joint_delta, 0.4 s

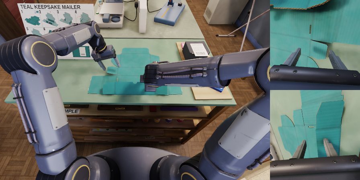R joints -23 25 8 118 -73 38 -4, 474 -68 55, 57 -1 -82, -82 2 -57, 49. L joints -7 45 -2 67 -2 70 6, 585 135 47, -1 -28 -96, 1 96 -28, 79. Torso joints 453. Base. Head 0 54. Camera 45 0 576, 58 0 -81, 0 -100 0

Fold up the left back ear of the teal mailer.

R499505497502491497509501 L553504540516563474452500 B500500500
